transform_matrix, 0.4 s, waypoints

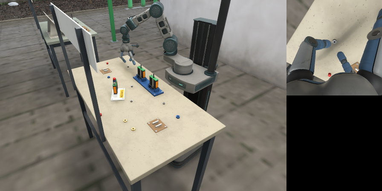R 282 -439 67, 0 0 -100, 100 -9 0, 32, tips 0 -25 157, 124 0 139, 0 25 157, -124 0 138. Base. Camera 1042 829 732, -48 -66 -58, -80 60 -2
matrix: 0.094 0.996 -0.001 0.282 0.996 -0.094 -0.001 -0.439 -0.001 -0.001 -1.000 0.067; gripper: 0.032; thumb: 0.000 -0.025 0.157; index: 0.124 0.000 0.139; middle: 0.000 0.025 0.157; ring: -0.124 0.000 0.138
base: 0.000 0.000 0.000

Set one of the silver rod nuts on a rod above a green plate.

matrix: 0.094 0.996 -0.001 0.283 0.996 -0.094 -0.001 -0.439 -0.001 0.000 -1.000 0.017; thumb: 0.000 -0.026 0.157; index: 0.123 0.000 0.138; ring: -0.123 0.000 0.139
